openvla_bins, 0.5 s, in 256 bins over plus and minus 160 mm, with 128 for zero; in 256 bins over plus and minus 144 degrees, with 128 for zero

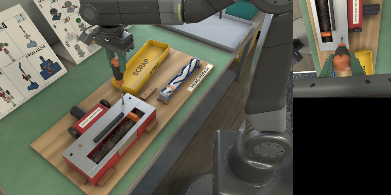R -90 -99 740, 3 67 74, -81 -41 41, 31. Base. Camera 1600, -3 -67 -74

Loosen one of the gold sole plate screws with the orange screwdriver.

127 130 131 127 98 96 50 128 128 128
